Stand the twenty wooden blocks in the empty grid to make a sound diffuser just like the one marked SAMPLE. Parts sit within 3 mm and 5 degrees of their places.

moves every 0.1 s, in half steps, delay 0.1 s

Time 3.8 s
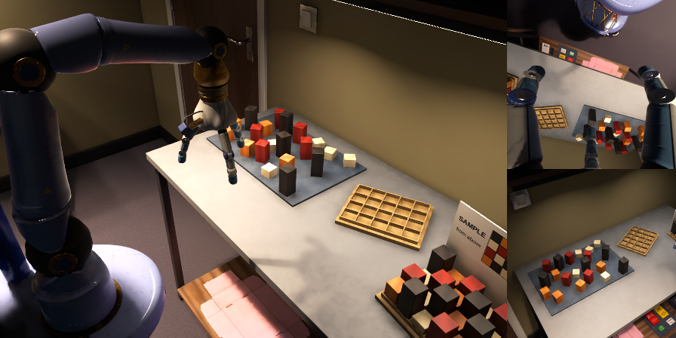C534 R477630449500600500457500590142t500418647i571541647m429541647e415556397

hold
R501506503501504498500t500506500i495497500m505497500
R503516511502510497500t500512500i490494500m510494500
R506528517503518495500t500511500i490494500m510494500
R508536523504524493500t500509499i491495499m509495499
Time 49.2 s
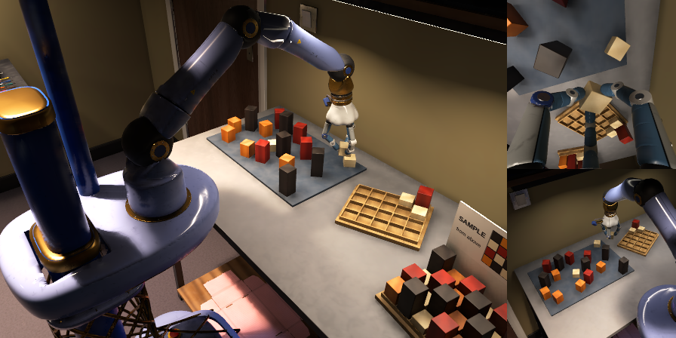C534 R564673528512599499598488483032t500481644i523511645m475512646e491574500

R529530397497524500500
R527530399497524500500
R526530400500524500500t500500501i484499494
R526526403500524500500
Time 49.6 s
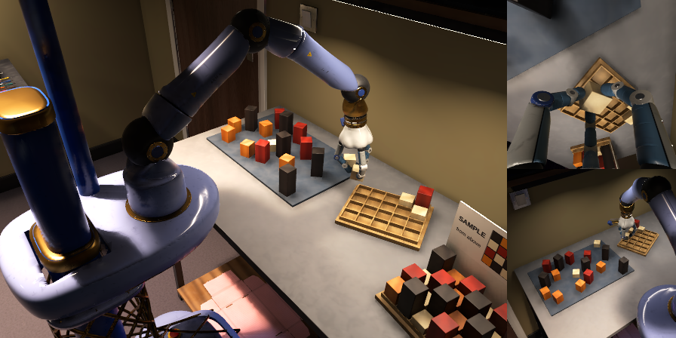C534 R570680505511599496593488465032t500481644i523511646m475512646e496574492

R524526412498522499500i483500494
R519526426498516499500t500500499
R512528450498510499500t500504498i487495495m514495495
R507528474i487494495
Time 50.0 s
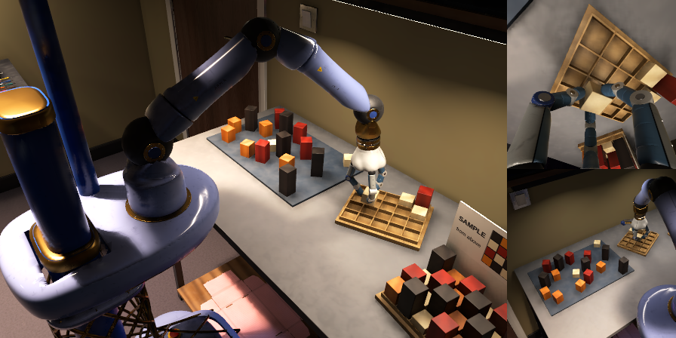C534 R576686487511599494587487452033t500481644i523512646m475512646e502577486

R502520491500500500500
Ri486496495
hold
R500498500t500503498
Ri485497495
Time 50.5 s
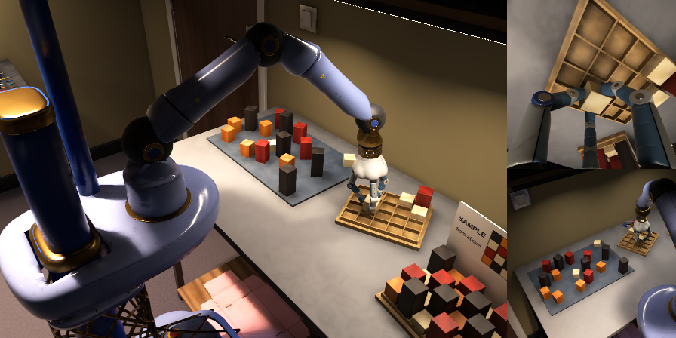C534 R576689485511599494587487452032t500481644i524510645m475512646e504580485

hold
hold
R497504503497500495500
R495506506495502490500i485498495
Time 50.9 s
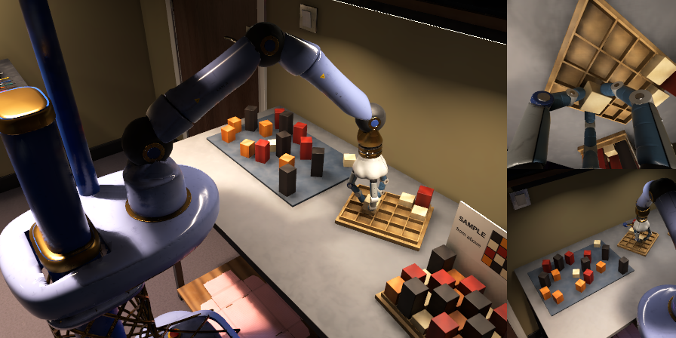C534 R576689485511599494587487452032t500481644i523510646m475511646e504580485

R495506506495502490500
R497506503497500492500
R499508502
R500508500498500499500
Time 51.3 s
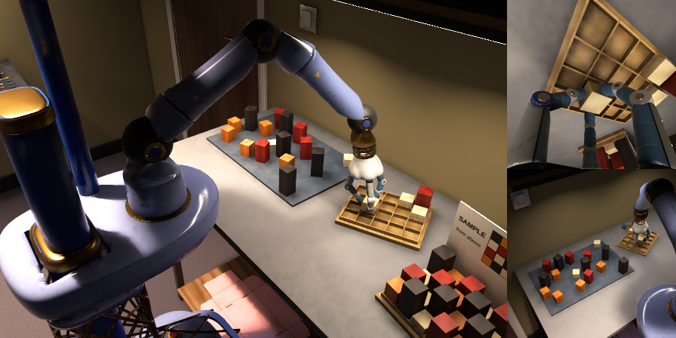C534 R575691486517598491585480451032t500481644i523511646m474511646e502579488

R500508500
R500508500
R499512502
R498516499
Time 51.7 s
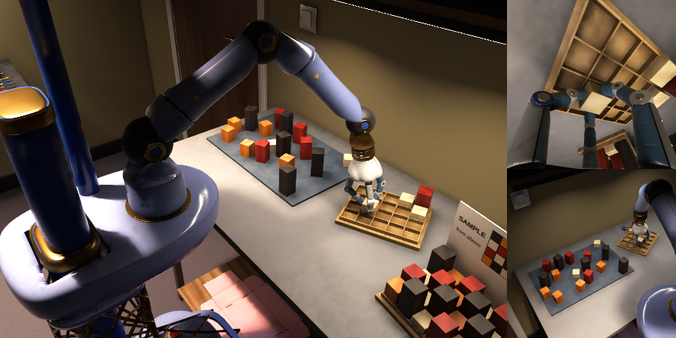C534 R575693486518598490585479452032t500481644i523511645m474511646e502580489

hold
Rt500502499m514497495
hold
R500500500
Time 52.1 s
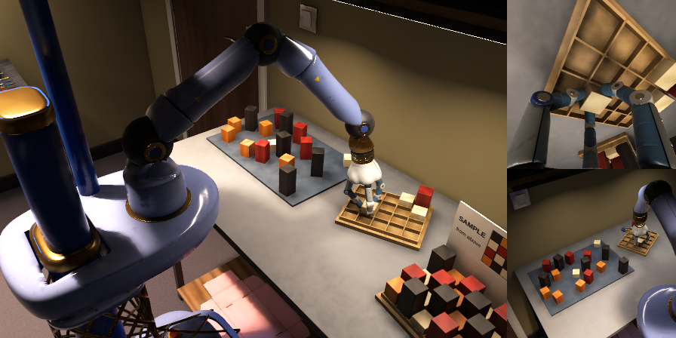C534 R575695486518598490585479452032t500481643i523510646m475511646e503581489

Ri489497496m511497496
R500500500t500501500i496499499m504499499
R500502500t500499500i500501500m499500500
Ri501501500m499501500
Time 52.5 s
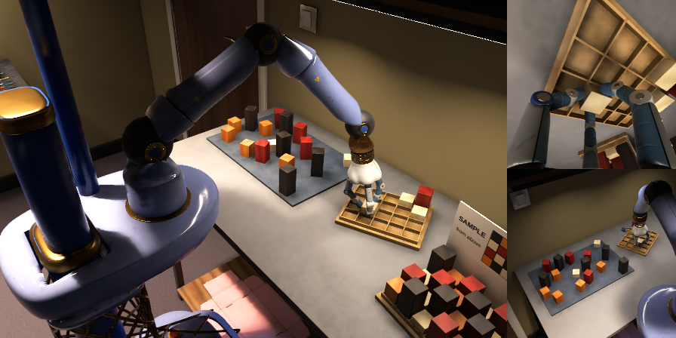C534 R575695486518598490585479452032t500481644i524510646m475512646e503581489

Rt500497500i501501500m499501500
Rt500497500i502501500m498501500
Rt500491501i505504500m495504500
R500496500t500488502i506506500m494505500
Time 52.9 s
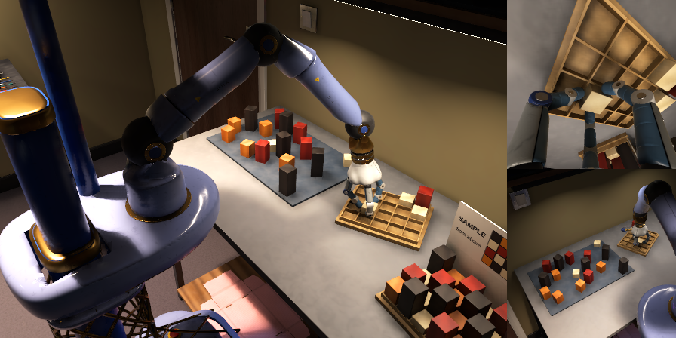C534 R575695486518598490585479452036t500479643i526511646m473512646e503581489

R500490500t500489502i504505500m497504500
R499472502t500492502i502504501
R501456508
R499448534500494503500
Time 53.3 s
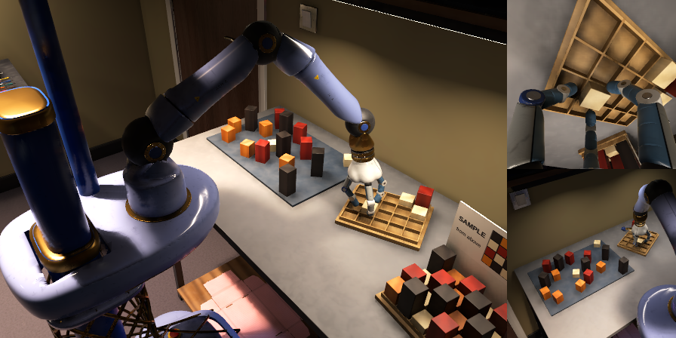C534 R575692486518598490585479452054t500466646i531517646m468517646e502579489

R500452564500488503500m501501501
R497472585500484503500
R497492598500482503500
R498500602502480504500
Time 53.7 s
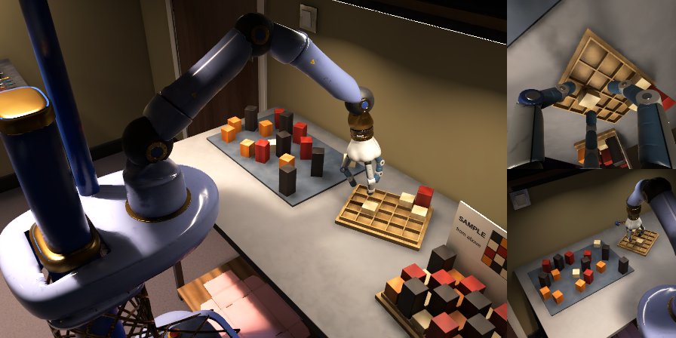C534 R575683499517598492589481458056t500465646i531518647m469518647e498577492

R500502603502480504500
R498502602502480504500
R496502602503478503500
R496500602502478501500
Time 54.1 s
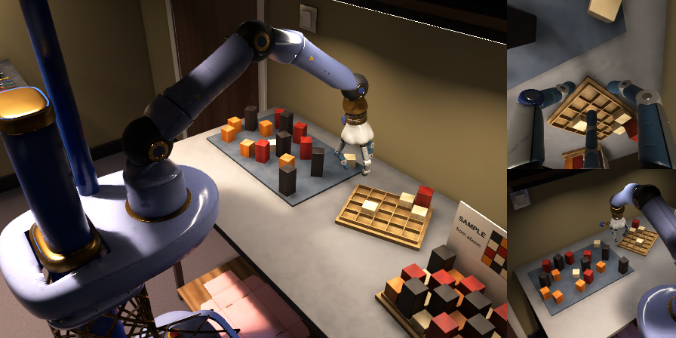C534 R574683522515599494595484472055t500465646i531518647m469518647e498583500

R498500599502480501500
R499506589502482501500
R499512571502486501500
R499520547503492500500
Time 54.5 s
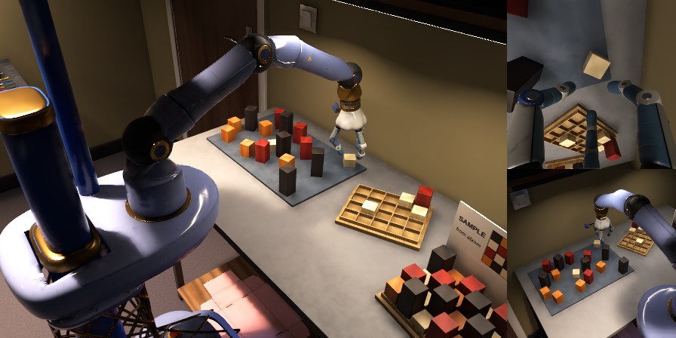C534 R573683543514599497598486487055t500465646i531518647m469518647e499594507

R499526523
R501518508
hold
hold
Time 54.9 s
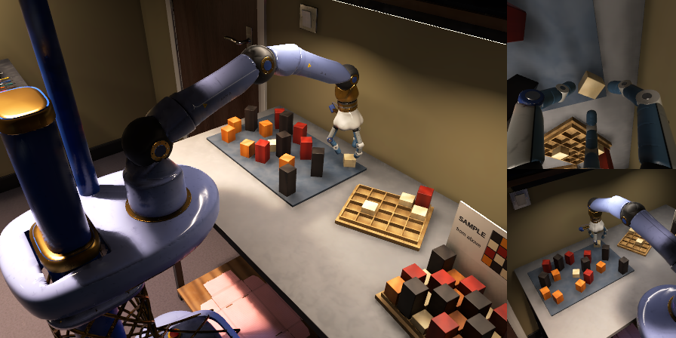C534 R573688550514599498599486490055t500465646i531518647m469518647e500601509

hold
hold
hold
hold
R501518498
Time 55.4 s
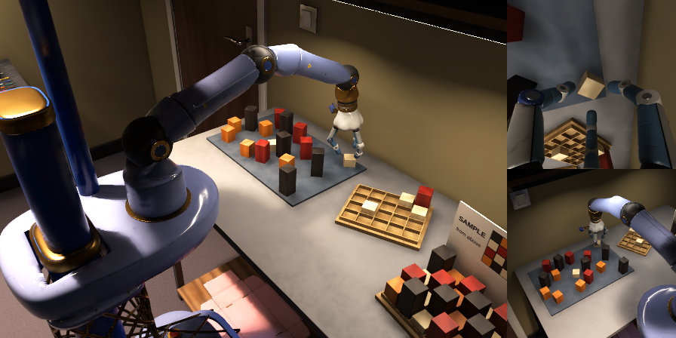C534 R573688550514599499598486490055t500465646i531518647m469518647e500600509

R500536497499502502500
R501538498
R501530498
R498516499
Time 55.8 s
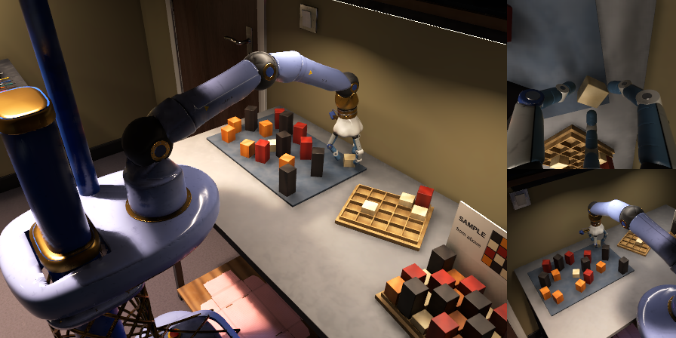C534 R573694550514599498598486489055t500465646i531518647m469518647e501605509

hold
hold
hold
Rt500502501i497498500m503498500
R500500500t500508501i492496500m508495500
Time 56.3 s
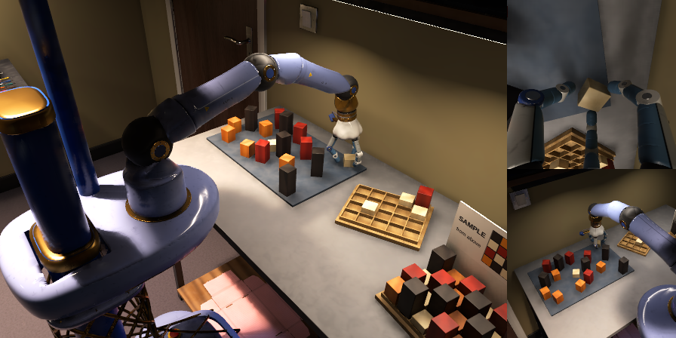C534 R573696549514599498598486489055t500465646i531518647m469518647e501606509

Rt500512500i490494500m510494500
Rt500504498i494497498m506496498
Rt500506497i490494496m510494496
Rt500508496i485492493m515492493
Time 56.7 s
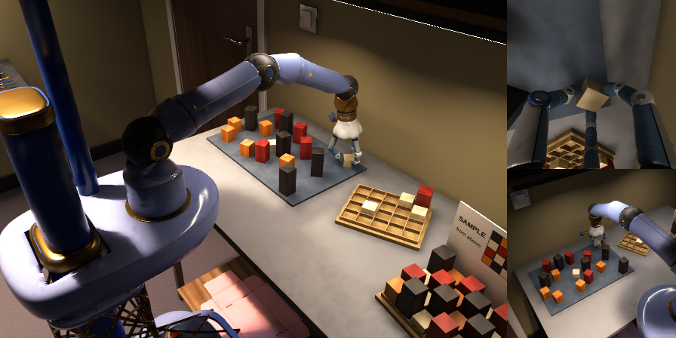C534 R573696550514599498598486489040t500473646i525514647m475513647e501606509

R501496498t500509497i485493494m515493494
R501476496
R501454487
R501448459502506501500
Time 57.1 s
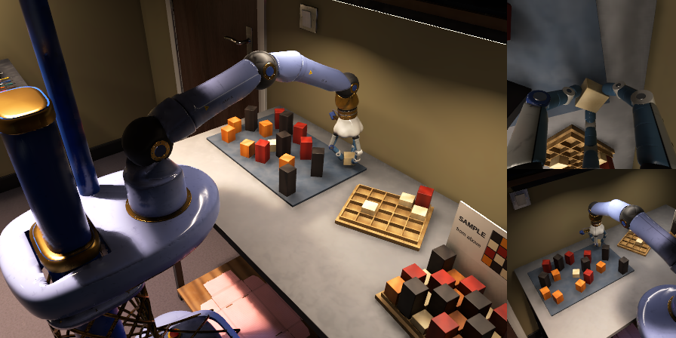C534 R574694549514599498598486489037t500475645i525512646m476512646e501604509

R507456429502510501500i485494494
R509470407500514500500
R507484397499516502500
R508490393499516502500
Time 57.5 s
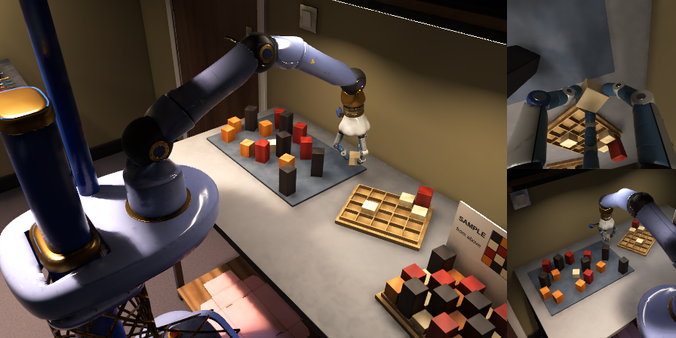C534 R575684532514599498597486481037t500475645i525512646m476512646e500591503

R509492396499516502500
R507490395499516502500
R507490395499516502500
R508492393499516502500m515495494
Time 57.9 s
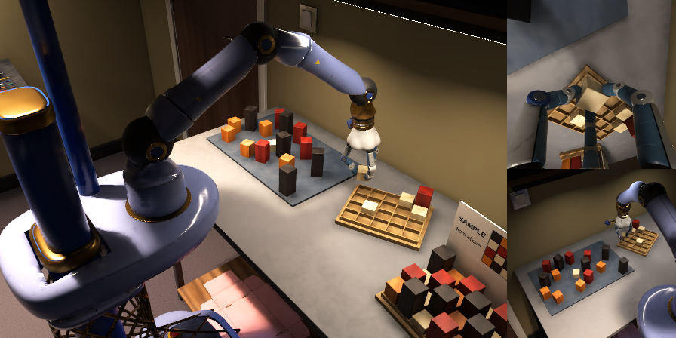C534 R577683509513599496594487470037t500475645i525512646m476512646e501582494

R510492394500516500500
R507490395500516500500
R507490397499516502500
R508496409499514502500
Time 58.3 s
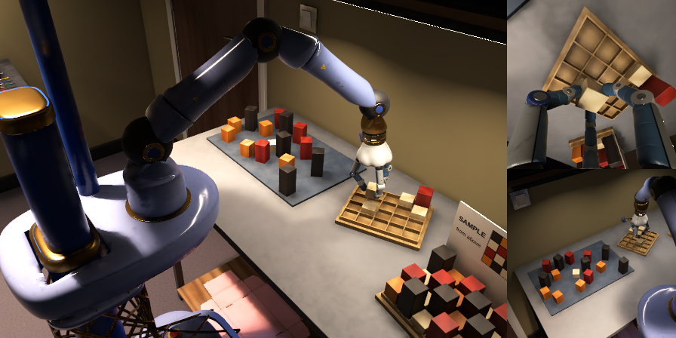C534 R579681486512599495590487458037t500475645i525512646m476512646e502577484

R506506423500512500500
R504518450500508500500
R501526474
R501518490i484495494m515495494
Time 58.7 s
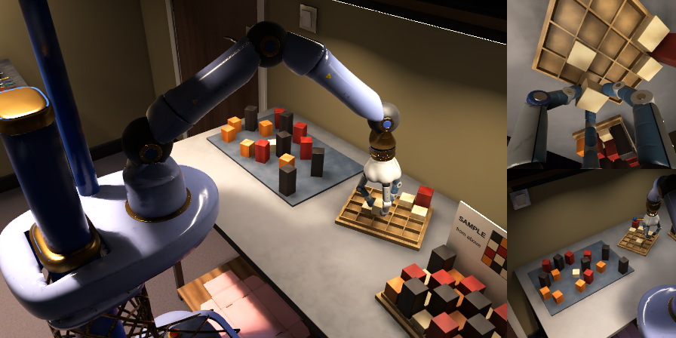C534 R580683472511599494587488452037t500475645i525512646m476512646e505577477

hold
hold
hold
hold
hold
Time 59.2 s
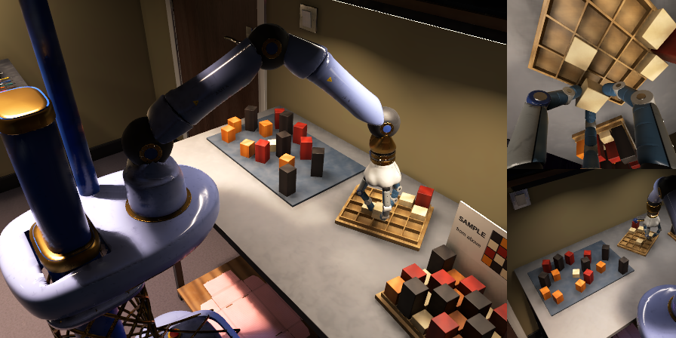C534 R580685471511599494587487452037t500475645i524513646m476512646e506578476

hold
R502514501500498500500
R503526500500496500500
R503528500
R500522500m516496494
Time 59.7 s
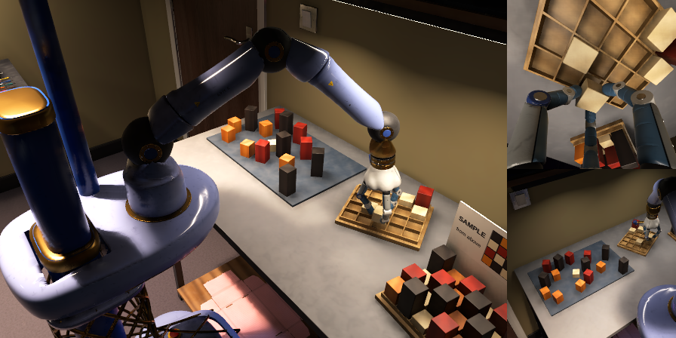C534 R581689471511599494587487453037t500475645i524513646m476512646e507580476

R499516502
R500510500
R500508500
R498508499
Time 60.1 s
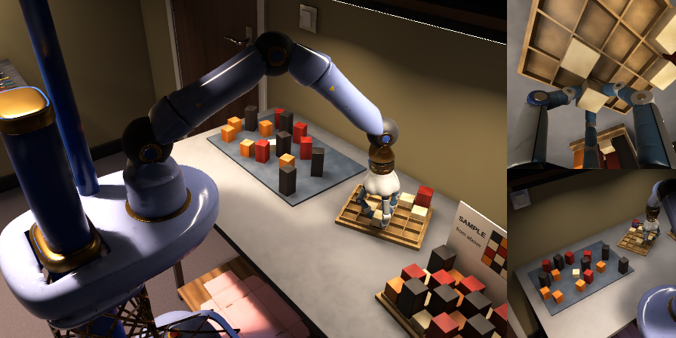C534 R581692471511599494587487453037t500475645i525513646m476512646e508582476

R498512499
R500512500
R500508500
hold
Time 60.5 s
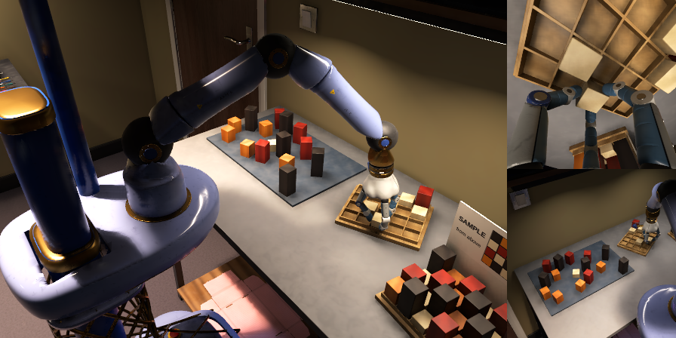C534 R581694471511599494587487453037t500475645i525513646m476512646e509583476

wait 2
Rt500503499i492498498m508498498
Rt500501500i499500500m501500500
Rt500499500i501500500m499500500
Rt500498500i501501500m499501500
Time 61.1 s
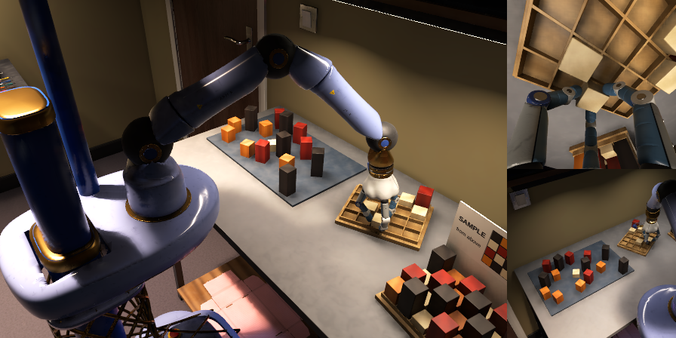C534 R581695471511599494587487453038t500475645i525513646m475513646e509583476

Rt500497500i501501500m499501500
Rt500497500i502501500m498501500
Rt500493501i505504500m495504500
Rt500493501
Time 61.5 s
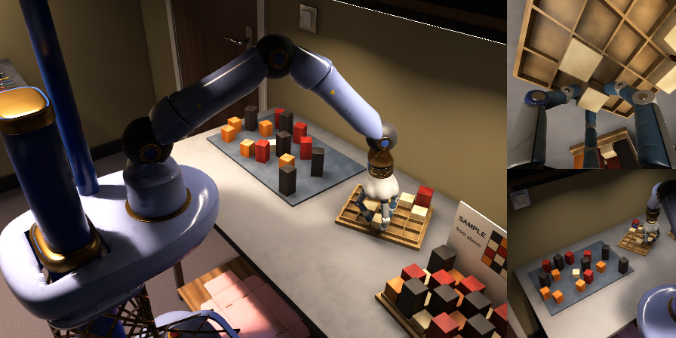C534 R581695471511599494587487453042t500473645i527514647m474514647e509583476

Rt500494501i503503500
hold
Rt500498500m499501500
hold
R500486500t500499500
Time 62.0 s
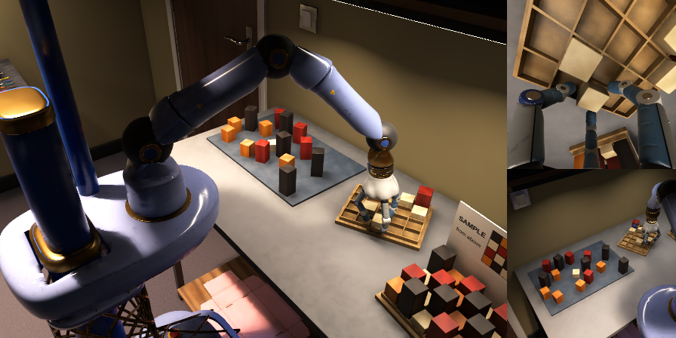C534 R581695471511599494587487453055t500465646i531518647m469517647e509583476

R500464500
R489446512
R471438533
R451448553502500501500
